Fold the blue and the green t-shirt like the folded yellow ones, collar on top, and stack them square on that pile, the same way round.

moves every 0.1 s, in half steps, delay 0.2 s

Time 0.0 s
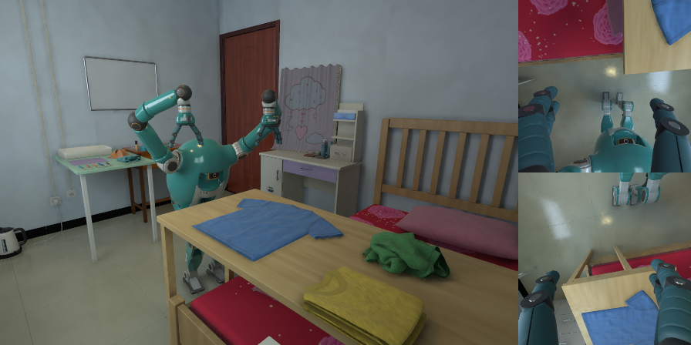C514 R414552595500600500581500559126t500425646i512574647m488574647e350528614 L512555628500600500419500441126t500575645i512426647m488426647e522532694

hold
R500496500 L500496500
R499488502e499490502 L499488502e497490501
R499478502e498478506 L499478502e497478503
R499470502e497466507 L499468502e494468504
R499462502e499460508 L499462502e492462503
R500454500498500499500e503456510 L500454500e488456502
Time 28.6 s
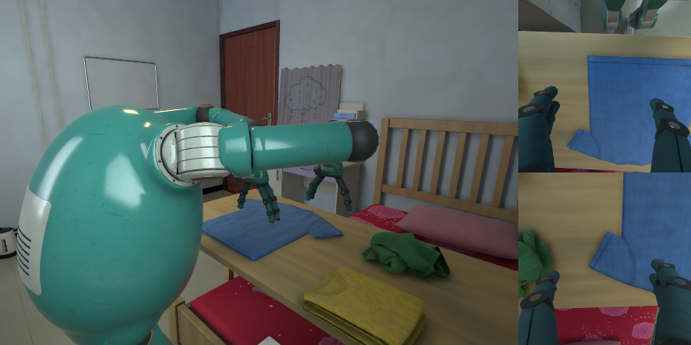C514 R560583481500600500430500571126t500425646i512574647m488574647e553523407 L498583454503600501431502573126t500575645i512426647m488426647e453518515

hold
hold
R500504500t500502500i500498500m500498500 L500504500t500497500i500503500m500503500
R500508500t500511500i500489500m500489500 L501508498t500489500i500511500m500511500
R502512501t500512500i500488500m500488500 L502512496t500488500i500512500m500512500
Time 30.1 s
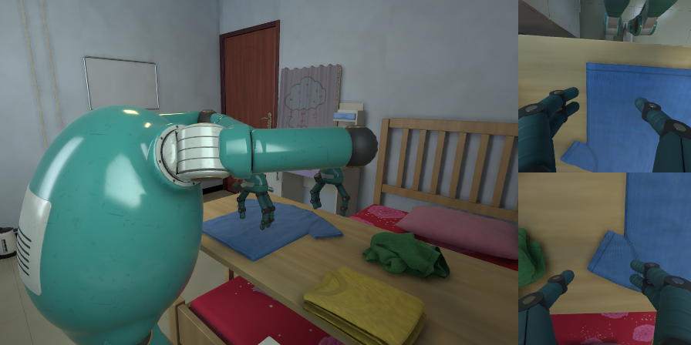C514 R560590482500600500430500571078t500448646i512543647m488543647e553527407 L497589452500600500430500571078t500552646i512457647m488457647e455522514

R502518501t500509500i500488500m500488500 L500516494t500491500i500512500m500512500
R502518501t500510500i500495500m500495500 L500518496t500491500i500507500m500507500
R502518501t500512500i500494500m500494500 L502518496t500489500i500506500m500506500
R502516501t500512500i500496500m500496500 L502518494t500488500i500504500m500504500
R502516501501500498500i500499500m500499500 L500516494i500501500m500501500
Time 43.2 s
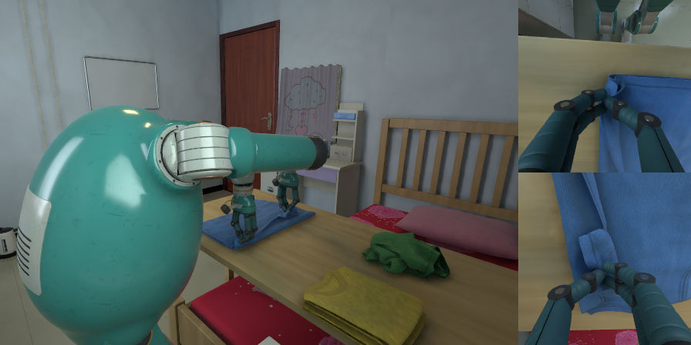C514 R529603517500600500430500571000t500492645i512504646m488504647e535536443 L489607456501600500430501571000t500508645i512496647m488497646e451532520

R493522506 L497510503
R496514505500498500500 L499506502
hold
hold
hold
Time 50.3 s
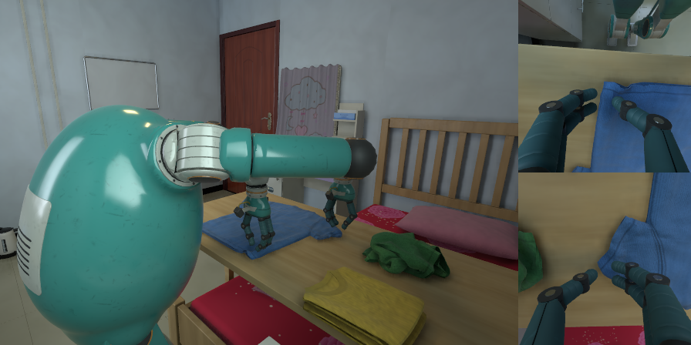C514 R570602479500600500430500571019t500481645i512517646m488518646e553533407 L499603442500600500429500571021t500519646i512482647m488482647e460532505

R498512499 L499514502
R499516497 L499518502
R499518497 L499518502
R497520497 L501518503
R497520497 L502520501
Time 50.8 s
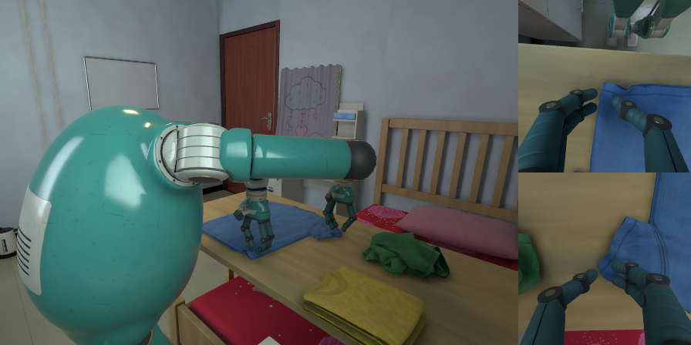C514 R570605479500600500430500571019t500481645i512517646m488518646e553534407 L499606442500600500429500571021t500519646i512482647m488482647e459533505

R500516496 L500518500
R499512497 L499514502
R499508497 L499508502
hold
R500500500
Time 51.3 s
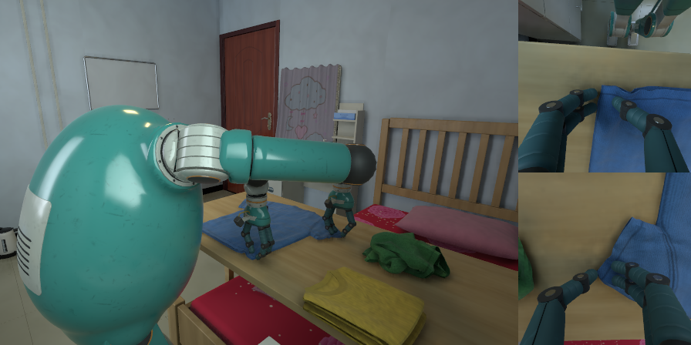C514 R569609478500600500430500571019t500481645i512517646m488518646e553536406 L499610443500600500430500571021t500519646i512482647m488482647e459536505

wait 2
R500502500 L500502500
R500506500 L500504500
R500508500 L500506500
R500506500 L500508500
R500508500 L500508500
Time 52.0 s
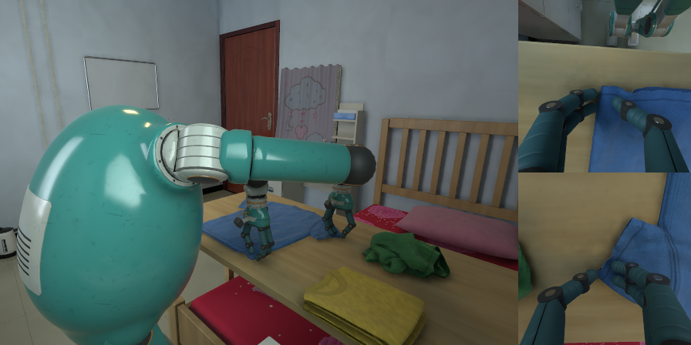C514 R569610478500600500430500571019t500481645i512517646m488518646e553537406 L499611443500600500430500571020t500519646i512482647m488482647e459536505

Ri500501501m500501501
Ri500502501
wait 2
R500508500t500505500i500497501m500497501 L500506500t500496501i500505500m500506500
R499506502 L498506504t500496500
R497506503i500497501m500497501 L496504505t500496500i500505500
R496506505t500505500i500496500m500496500 L497506503t500495500i500505500m500506500
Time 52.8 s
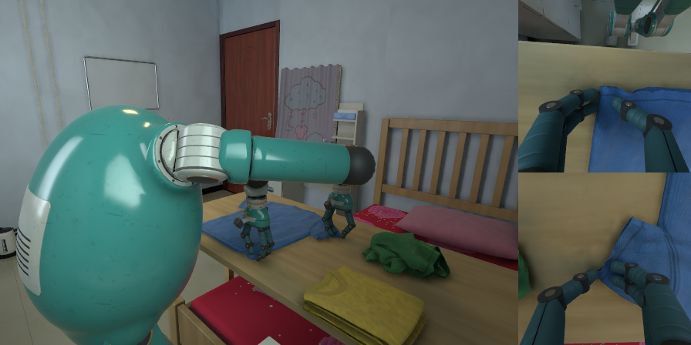C514 R569610478500600501430500571018t500481645i512516646m488517646e553537406 L499611443500600500430500571020t500519645i512482647m488482647e459537504

R496506505t500505500i500496500m500496500 L497504503i500505500m500506500
R496506505t500505500i500497501m500496501 L496504505t500496501i500505500m500506500
R497506503t500505500i500497501m500497501 L498506504t500496501i500505500m500506500
Rt500505500i500497501m500497501 L499506502t500496501i500506500m500507500
Rt500505500i500497501m500496501 Lt500501500i500506500m500507499
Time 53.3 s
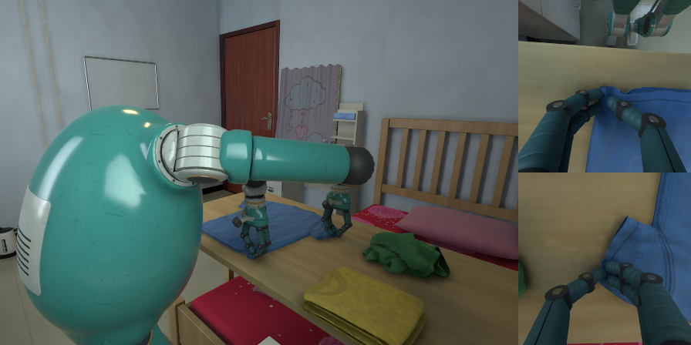C514 R567610479500600500430500571003t500490646i512509646m488509646e553537407 L498611444500600500430500571004t500511645i512489647m488491647e459536506

Rt500506500i500497501 Li500506500m500507499
Rt500506499i500496500m500496500 Lt500502500i500507499m500505499
Rt500502499i500499500m500495500 Lt500493498i500505497m500506497
Rt500513493i500491496m500491496 Lt500482492i500512493m500514492
Rt500524486i500482491m500484491 Lt500472484i500519488m500521487
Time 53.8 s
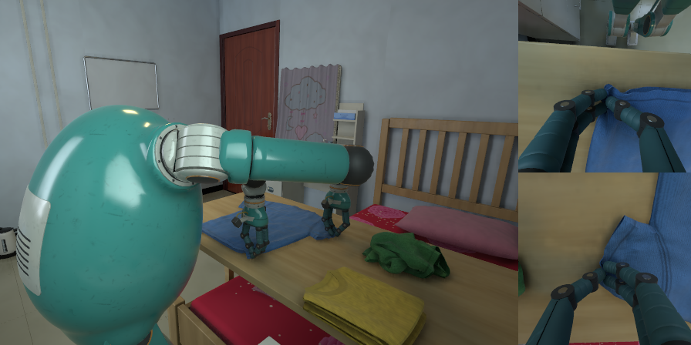C514 R567610480500600501430500571000t500493647i512506647m488505647e553537408 L498611444500600500430500571000t500511645i512496647m488497648e458536506

Rt500532479i500476487m500479487 Lt500472483i500520488m500523486
hold
R501504498t500527481m500482489 Lt500484490i500514492m500514492
Rt500525482 Lt500484489
hold
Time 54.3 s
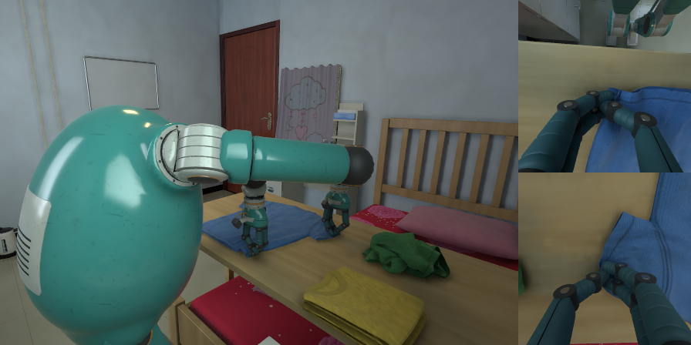C514 R567610480500600500430500571000t500499644i512503645m488499644e553537408 L497612444500600500430500571000t500497640i512504642m488507642e458537506

Lt500483489i500514492m500514492
R501500498 L500498500m500514491
R500492500 L500494500i500515492
R499484502 L499490502t500483488i500515491
R498478504 L498486504t500482488i500516491m500515491
R496476505 L497486503
R493476506 L497488503
R493476508 L497488503
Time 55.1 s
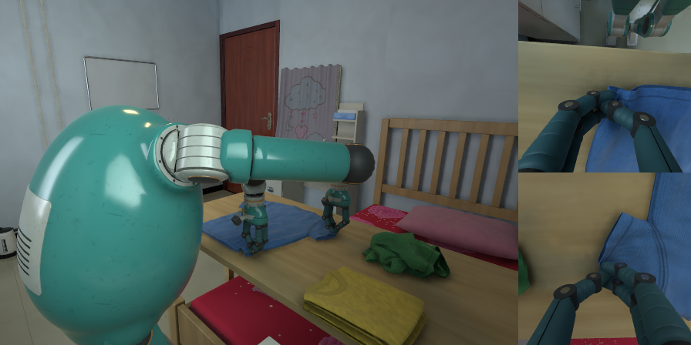C514 R567607480500600500430500571000t500499644i512503645m488499644e553536408 L497610444500600500430500571000t500497640i512504643m488507643e458536507

R492476510 L496488505i500517490
R491478511 L495488507t500482487
R489480511 L493490506
R489482511 L493492506t500481487
R492484510 L493494506
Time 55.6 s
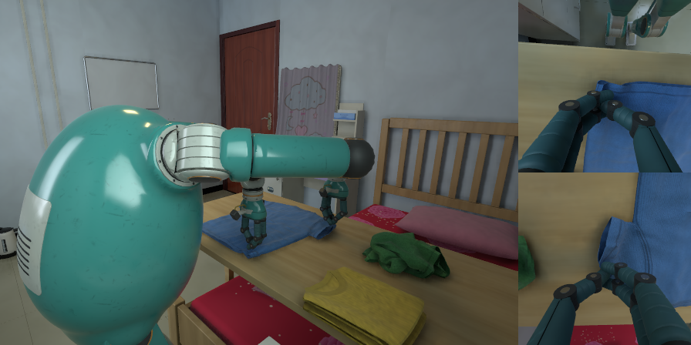C514 R565601482500600500430500571000t500499644i512503645m488499644e553533409 L496606446500600500430500571000t500497641i512504644m488506643e457534509

R493490506 L496496505t500509505i500492503m500490503
R497496503 Lt500509504i500491503m500489503
Lt500509504m500490503
Lt500508503i500494502m500492503
Lt500509503i500494502m500492503
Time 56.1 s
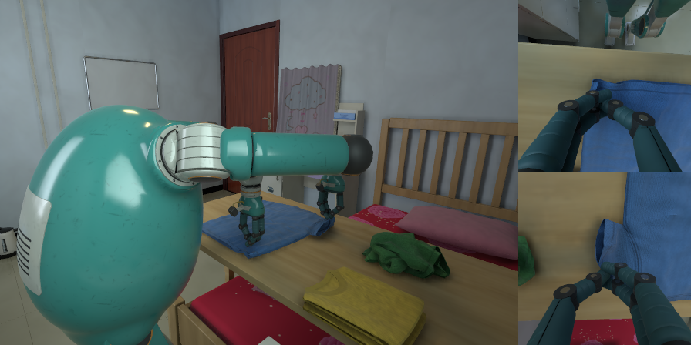C514 R563597484500600500430500571000t500499644i512503645m488499644e552532410 L495605447500600500430500571000t500498642i512501645m488503644e457533511

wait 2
Lt500507503i500495502m500493503
Lt500507502
hold
Li500494502m500492503
Li500494503
Lt500510503i500491504m500489504
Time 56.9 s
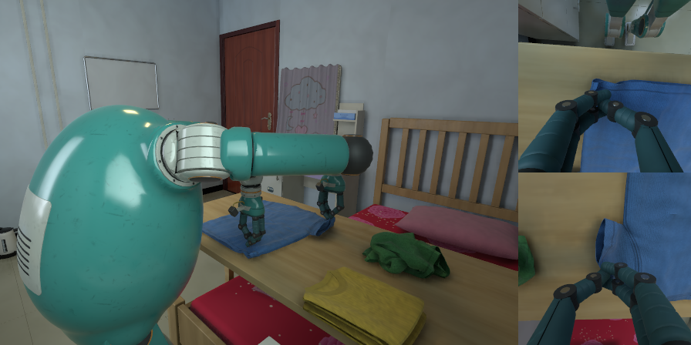C514 R563597484500600500430500571000t500499644i512503645m488499644e552532410 L495605447500600500430500571000t500499640i512501644m488503643e457533510

L503500499t500518503i500483504m500481505
L503498497t500525503i500476504m500476505
L504498495t500527504
L506498496t500518503i500484502m500481503
L506498496500502500500t500506501i500494500m500491500
L506498496t500501501m500496499
L506500496t500499501i500501499m500500499
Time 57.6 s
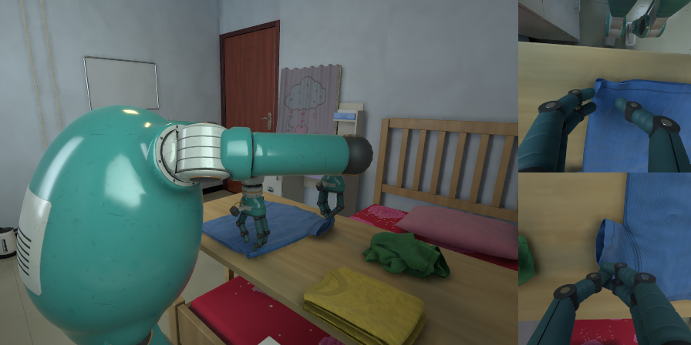C514 R563597484500600500430500571000t500499644i512503645m488499644e552532410 L496604446500600500430500571030t500525643i512477648m488479648e457533510

L505500498t500498501
L505498498m500501500
L505498498i500501500m500501500
L505498498
Lt500499501m500501500
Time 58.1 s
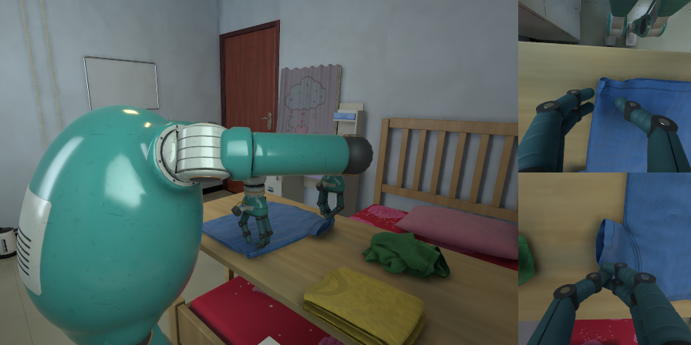C514 R563597484500600500430500571000t500499644i512503645m488499644e552532410 L498604445500600500430500572029t500523645i512478647m488478647e458532508

Li500501499
Lt500498500i500501499m500501499
Lt500499500i500501499
hold
L500504500
L502510501
L502514501
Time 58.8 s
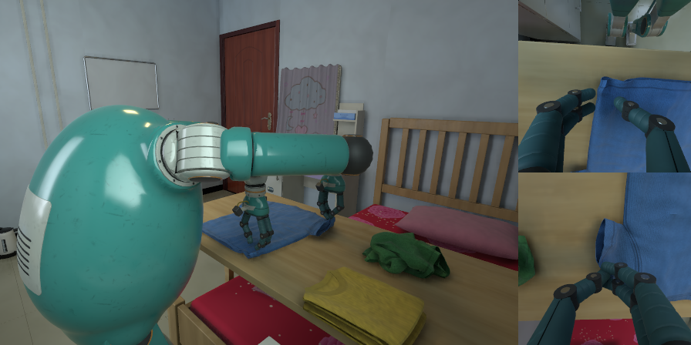C514 R563597484500600500430500571000t500499644i512503645m488499644e552532410 L498604445500600500430500572026t500522645i512479646m488479646e458532508

L504516502
L504518502
L502520501
L502518501
L502514501501498498500
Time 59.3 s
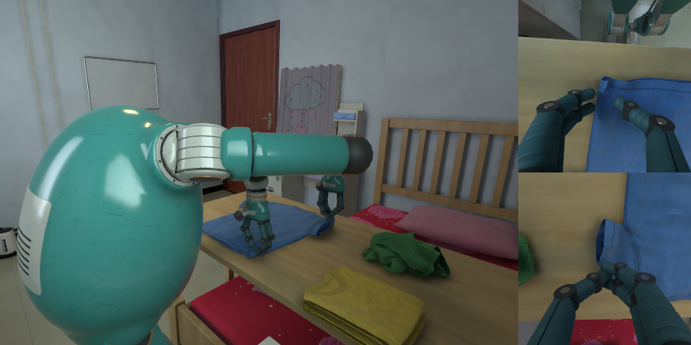C514 R563597484500600500430500571000t500499644i512503645m488499644e552532410 L499608445500600500430500571026t500522645i512479646m488479646e458535507

L502508501
hold
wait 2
L500502500
L500506500
L500506500
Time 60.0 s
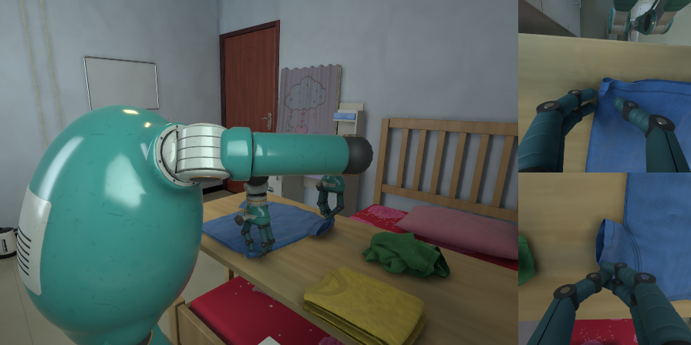C514 R563597484500600500430500571000t500499644i512503645m488499644e552532410 L499611445501600500429500571026t500522645i512479646m488479646e458536507

L500506500
L500508500
hold
L500506500
Lt500500501
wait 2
Lt500496500i500505500m500504500
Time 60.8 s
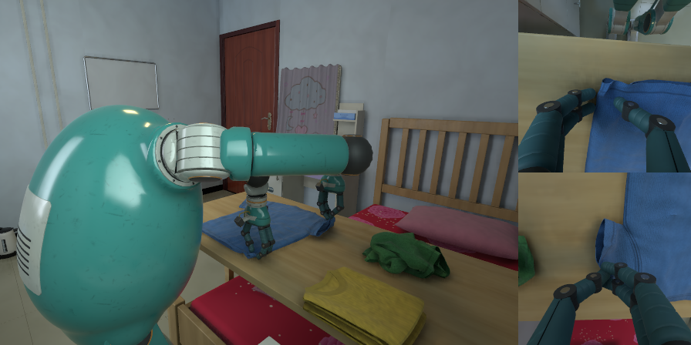C514 R563597484500600500430500571000t500499644i512503645m488499644e552532410 L499611445500600500429500571025t500522645i512479646m488479646e458537507

L499504502
L498504504t500496500m500504500
L496506505500500500500t500496500i500505500m500504500
L496504505t500496500i500505500m500504500
L496504505m500504500
L497506503t500497501i500505500m500505500
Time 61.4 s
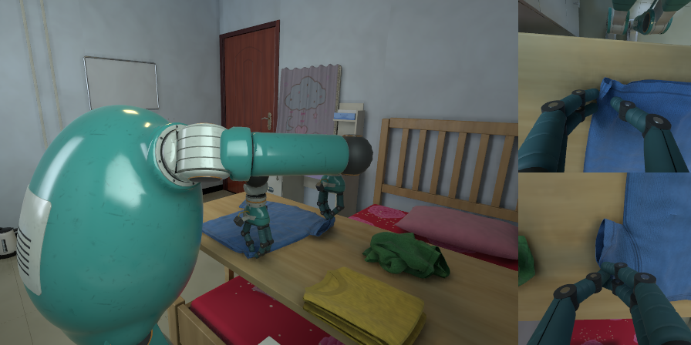C514 R563597484500600500430500571000t500499644i512503645m488499644e552532410 L498611446500600501429500571015t500516645i512485647m488484646e458537507

L497506503t500497501i500505500m500505500
L497506503t500497501i500505500m500505500
Lt500496501i500505500m500505500
L499506502t500496501i500505500m500505500
Lt500501500i500505500m500505500
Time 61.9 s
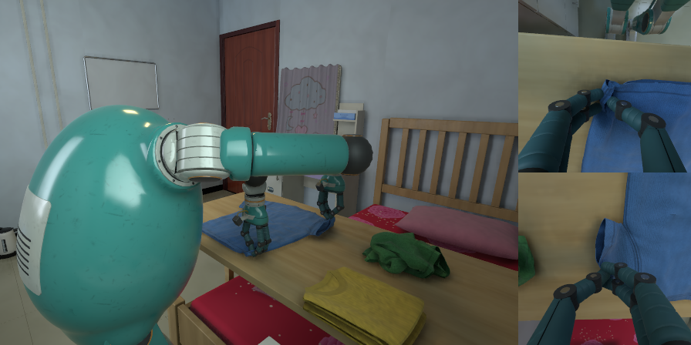C514 R563597484500600500430500571000t500499644i512503645m488499644e552532410 L498611447500600501429500571004t500511645i512491647m488490647e457537508

Li500506500m500505500
Li500506500m500506500
L500504500i500505499m500506499
Lt500497499i500504498m500503498
L499506502t500491497i500508496m500507496
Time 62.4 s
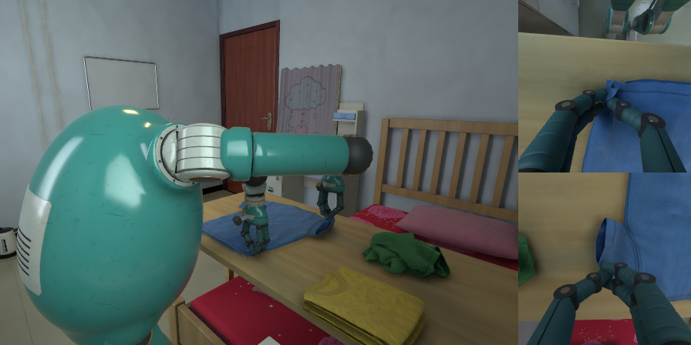C514 R563597484500600500430500571000t500499644i512503645m488499644e552532410 L498611447500600500429500571000t500512645i512497648m488495647e457537508

Lt500485494i500511494m500510494
Lt500485494i500512494m500511495
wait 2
R495492507 L497502501498500499500
R490482513 L497498501497500497500
R486478518 L497494503495502496500
R484478519 L497490503495502496500
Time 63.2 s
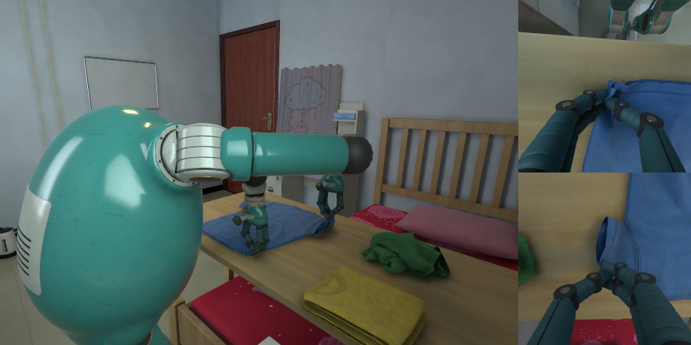C514 R562596485500600500430500571000t500499644i512503645m488499644e552532411 L498611447500600500429500571000t500510645i512497647m488497646e457537509

R481478520 L497488503495500496500
R481478520497500501500 L496488505495500496500
R479480524 L493490506493500495500
R474484526 L493492506493500495500
R473486528 L493492508492500493500
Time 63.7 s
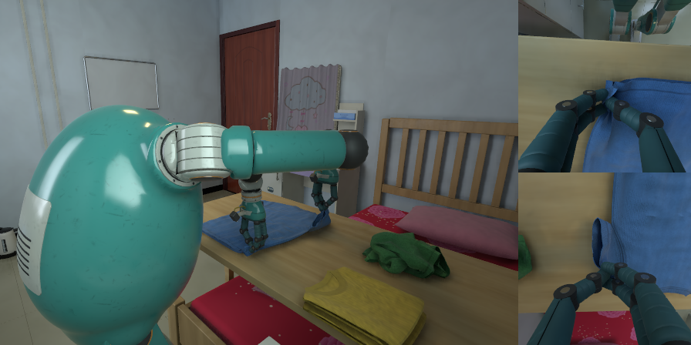C514 R558590490500600499430500571000t500499644i512503645m488499644e551529416 L497609448504600496430506571000t500509645i512497647m488497646e455536513

R473486530e491488529 L492492510490500492500
R469488533 L489492511490500492500
R467490534 L488492513490500492500
R469492535 L488494514491500490500
R469498535 L487498512491500490500
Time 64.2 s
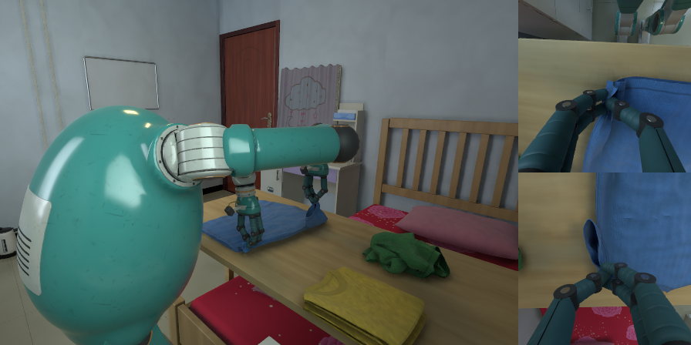C514 R550586498500600499430500571000t500499644i512503645m488499644e548527423 L495606450511599488431516570000t500509645i512497647m488497646e449537521

R466502536 L489500511490500492500
R468508537 L489500511489500491500
R468514537 L489504511489500491500
R469518535 L489504511490500492500
R469520533503500499500 L492504510491500490500
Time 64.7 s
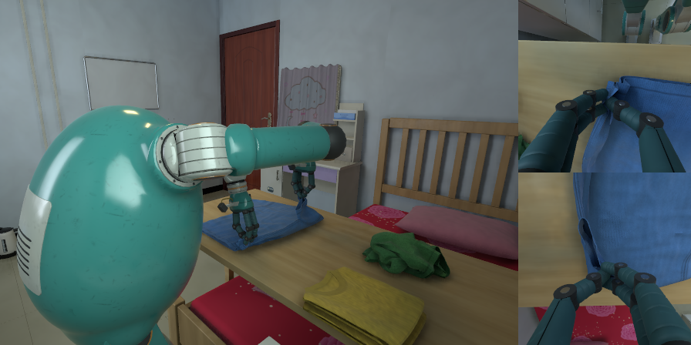C514 R541586507500600499430501571000t500499644i512503645m488499644e543528433 L492605453520596479433529568000t500509645i512497647m488497646e441540529

R470522531 L493504508491500490500
R474522526 L493506508492500493500
R477522525 L493504508493500495500
R479526524e477506525 L493504506493500495500
R480528522 L494506504495500496500
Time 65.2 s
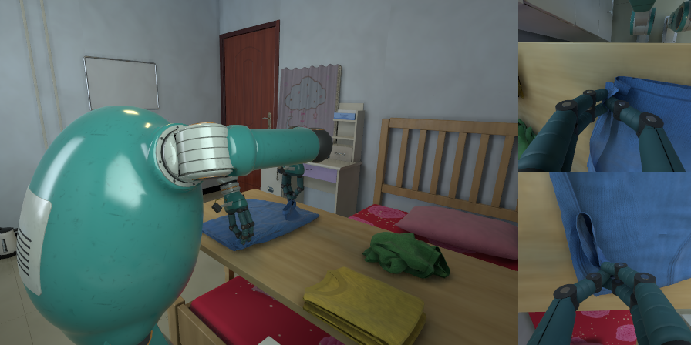C514 R533591516500600500430500571000t500499644i512503645m488499644e537531441 L490606455529591471436541565000t500509645i512497647m488497646e432544535

R481526520 L494506504495500496500
R482530517 L496508505495500496500
R487528516 L498506504495500496500
R488528514 L497504501497500497500
R488528513 L497504503497500497500
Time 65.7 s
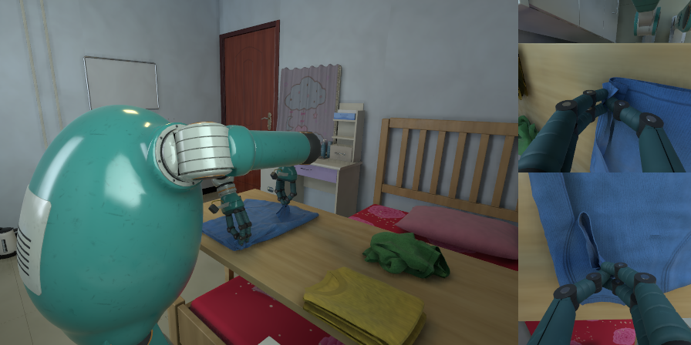C514 R527599522500600500430500571000t500499644i512503645m488499644e531534447 L488608457532588466438547563000t500509645i512497647m488497646e427546538

R491524511 L497506503497500497500
R495514507
R497504501500498500500
hold
hold
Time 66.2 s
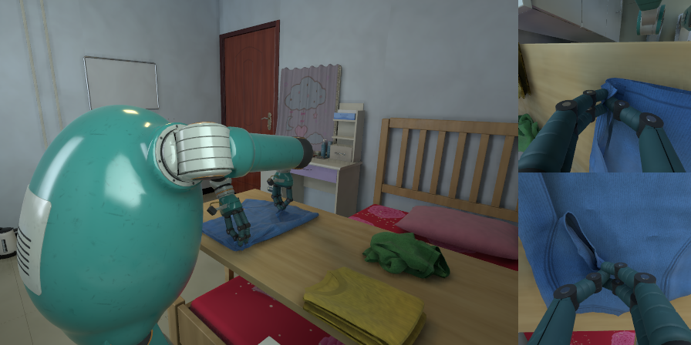C514 R525605525500600500430500571000t500499644i512503645m488499644e527538451 L487609457535587464439550562000t500509645i512497647m488497646e424548539

hold
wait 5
R498502504
R495506507
R494508509500502500500 L499502502
R494508509 L497502501
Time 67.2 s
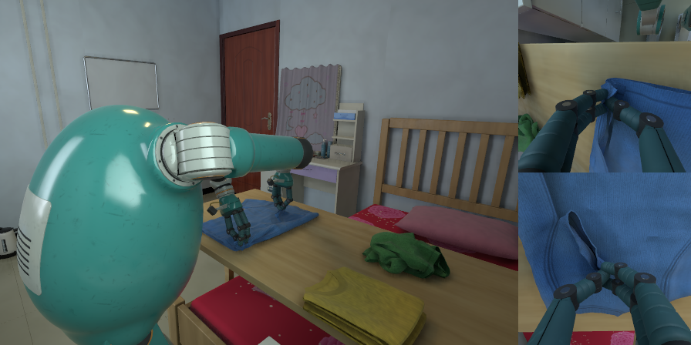C514 R525605525500600500429500571000t500499644i512503645m488499644e527538451 L488609457535587464439550562000t500509645i512497647m488497646e424548539

R492508510 L497502501
R492508510 L497502501
R494506509
R494506509
L499500502
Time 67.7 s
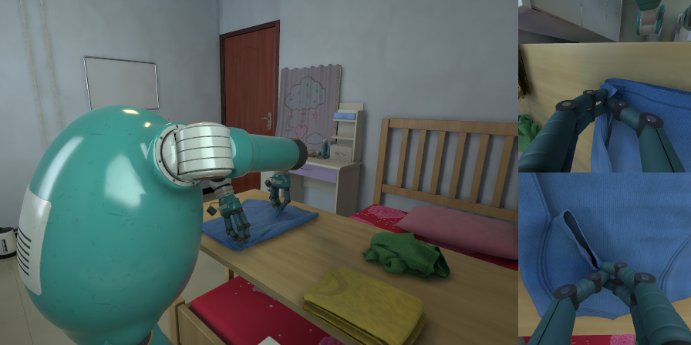C514 R523607527500600499430500571000t500499644i512503645m488499644e523539453 L487609457535587464439550562000t500509645i512497647m488497646e423548539

hold
hold
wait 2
R499500502t500522485i500482490m500486491 Lt500489494i500510494m500508495
R497498501t500506494i500496496m500499497 L497498501t500498497i500499497m500498498
R497498503t500487500i500511500m500515501 Lt500508500i500487499m500487500
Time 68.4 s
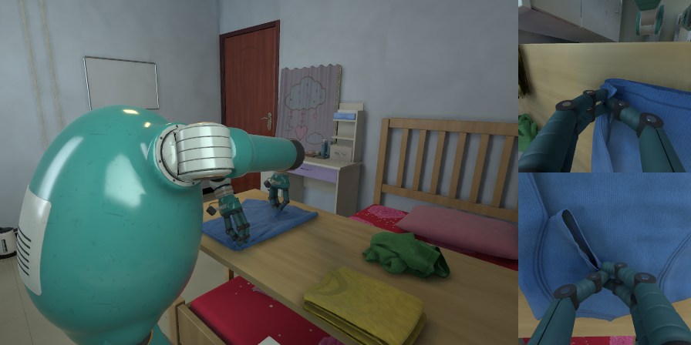C514 R522608528500600500430500571000t500499644i512503645m488499644e522540455 L487609458535587464439550562000t500509645i512497647m488497646e423548539

R497498503t500480501i500517501m500518502 L499498502t500512501i500483500m500483501
R497498503t500478503i500520503m500518503 L499498502t500513502i500483501m500483501
R498498504t500484502i500515502 L499496502t500507502i500491501m500491501
R498500504t500495501i500505501 Lt500504501
R497500503m500502500 L497498501t500503501
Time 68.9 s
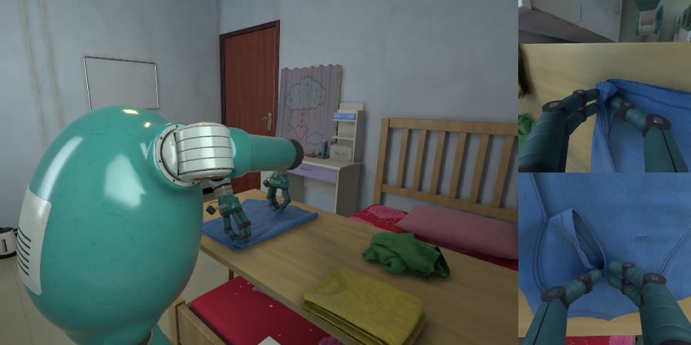C514 R521608529500600499430500571008t500487644i512513645m488512645e521540455 L487609458535587464439550562014t500516644i512486646m488486646e422548540

R497498503t500502500i500498500 L497498501
L500498500
L500498500
hold
hold
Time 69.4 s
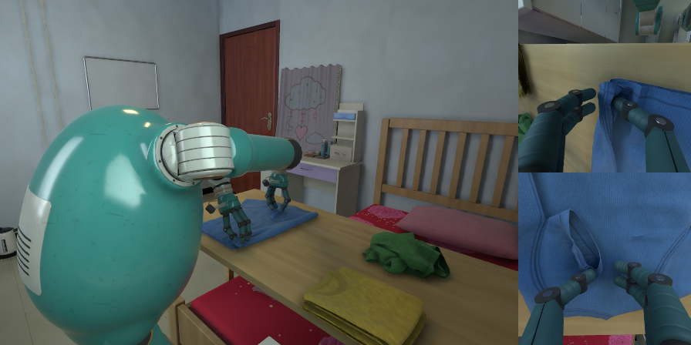C514 R520607530500600500430500571025t500478645i512521647m488520646e520539456 L486608458535587464439550562025t500521645i512480647m488480647e422548540

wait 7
R498500504 L497500503505500504500
R496500505 L494498504510500508500t500501500
R493498506 L493496506513500512500t500500501
R493498506 L491498507514500512500t500499500
R493498506503500499500 L490498509514500512500e530470491
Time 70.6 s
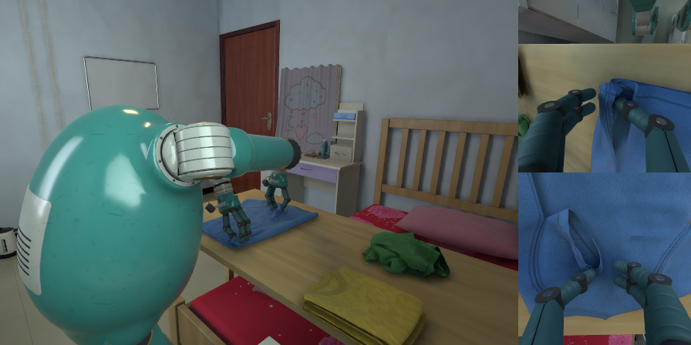C514 R520607530500600499430500571024t500479645i512520647m488520646e519539456 L485608459532589467438546563025t500522646i512480647m488480647e424546539

R493500506 L490498509515500515500e531470489
R496500505 L488498513517500518500e529474486
R493496506 L486498514517500518500e528474483
R491496505 L483500515518500518500
R491490507 L484498517519500516500
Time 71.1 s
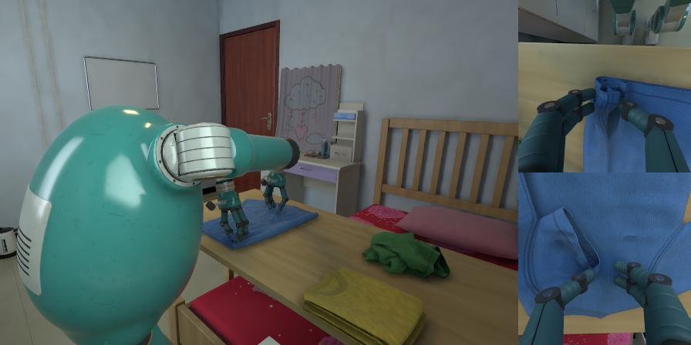C514 R519607532500600501430500571024t500479645i512520647m488520646e518539457 L482607462520596480433528569024t500521646i512480647m488480647e432539537

R493488506 L482500518518500518500
R494486504 L479500520518500518500
R494482500 L479494524513500512500
R495478491 L477488530506500507500
R493474484 L475478535
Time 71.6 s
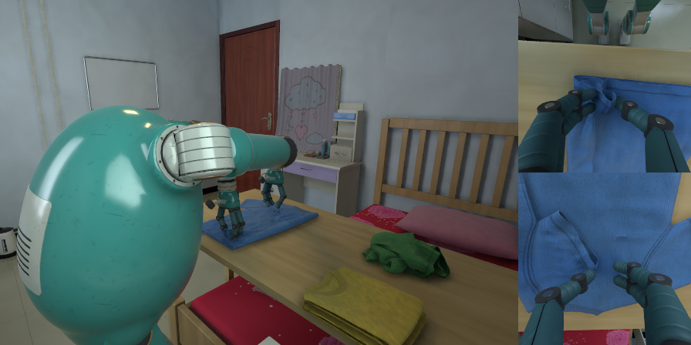C514 R517605533500600501430500571024t500479645i512520647m488520646e517538459 L477607466505600496430506571024t500521646i512480647m488480647e438533532

R493470480e529478482 L474470537
R493470475 L476468538
R492472471 L479470537
R493474469 L481472536
R496478468 L486476535
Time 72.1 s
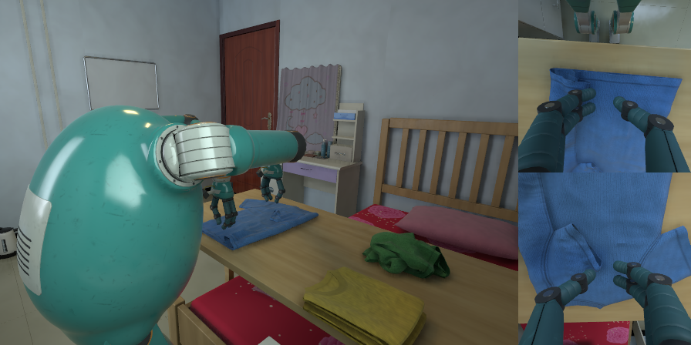C514 R515597529501600501430500571024t500479645i512520647m488520646e524534454 L470601476500600500430500572024t500521646i512480647m488480647e430527539

R498480467 L486478533
R499482465 L487480531
R501484461 L490480530
R501486460 L492482529
R503486460 L493484527
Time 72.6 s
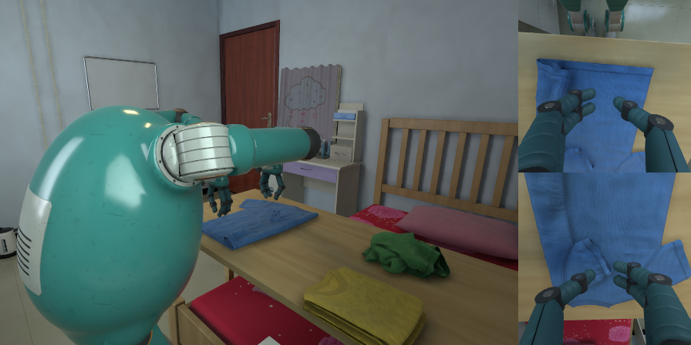C514 R514591520501600501430500571024t500479645i512520647m488520646e532531447 L466594486500600500430500572024t500521646i512480647m488480647e420522544

R503488462 L494486526
R504490465 L497486523
R504492469 L498488521
R501494481
hold
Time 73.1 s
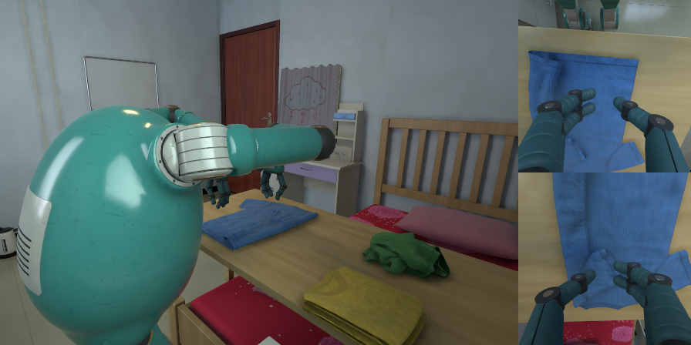C514 R515587509501600501430500571024t500479645i512520647m488520646e540529438 L464590493500600500430500572024t500521646i512480647m488480647e412519547

R500500500 L500500500
hold
R499500497t500499500i500501500m500501500 L498500504
R492500488 L492498519
R484500481499500502500 L487498536e464490509
